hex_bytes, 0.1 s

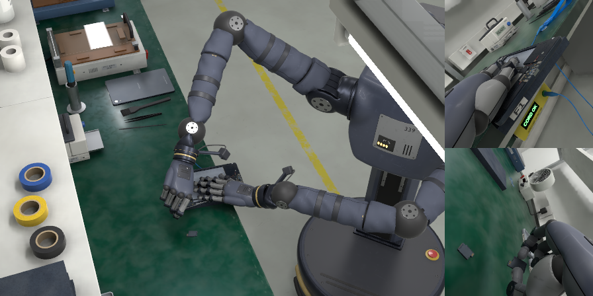R -135 1337 1089, -39 86 -34, 12 -31 -94, 6, tips 17 32 106, 18 61 108, 6 45 63, -10 43 56, -22 42 50. L 4 1446 1212, -37 92 15, 84 40 -37, 29, tips 55 -104 74, 27 -143 97, 4 -153 102, -18 -145 98, -40 -123 85. Camera 2207, 0 71 71, 100 1 0

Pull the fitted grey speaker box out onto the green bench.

82E80E8788858C0834FE68008008008008008008008008008008008008008008007FF8018008008007FFD83800800800800800800800800800800800800800800800
